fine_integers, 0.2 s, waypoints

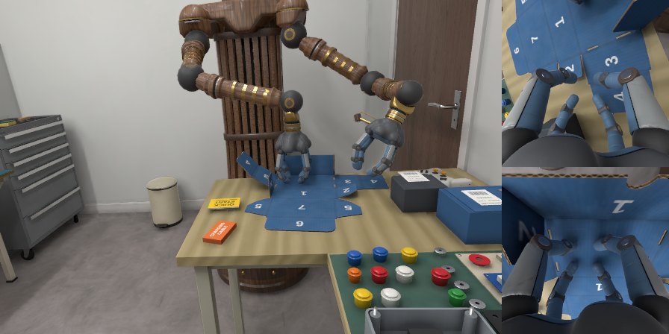R 628 208 21, 1 0 -100, 78 63 0, 50, tips 0 -34 178, 35 0 178, 0 35 179, -35 0 179. L 713 447 72, 16 -51 -85, -95 -31 0, 49, tips 0 35 179, 35 0 179, 0 -34 178, -35 0 179. Base. Camera 1779 182 440, -95 -11 -31, -9 99 -8
62775,20820,2076,13541,28287,23,4977,0,-3446,17848,3493,-48,17825,-31,3491,17863,-3465,-32,17852,71316,44689,7241,22164,-16068,6376,4943,0,3495,17904,3471,-7,17873,-36,-3409,17832,-3490,18,17937,0,0,0

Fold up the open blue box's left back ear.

62784,20826,699,13666,28231,6,5002,0,-3397,17946,3452,-66,17807,-42,3499,17885,-3507,-2,17892,75433,41636,6841,21326,-16983,6277,4945,0,3502,17905,3427,-7,17892,-36,-3439,17845,-3486,11,17930,24,11,-2
